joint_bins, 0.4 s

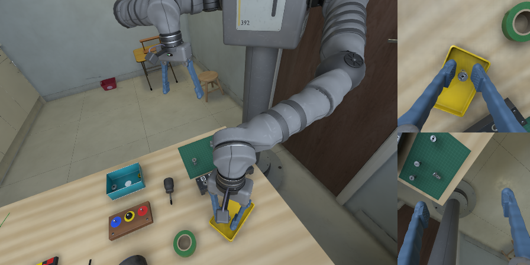R joints 90 38 -84 111 131 -117 105, 473 -136 240, 0 0 -100, 13 -99 0, 124. L joints 67 13 -70 47 83 -90 64, 728 150 39, 21 2 -98, 9 -100 0, 27. Camera 899 240 564, -57 -45 -69, -52 85 -12

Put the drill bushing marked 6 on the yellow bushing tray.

128 128 128 128 128 128 128 255 134 125 130 137 143 102 146 43
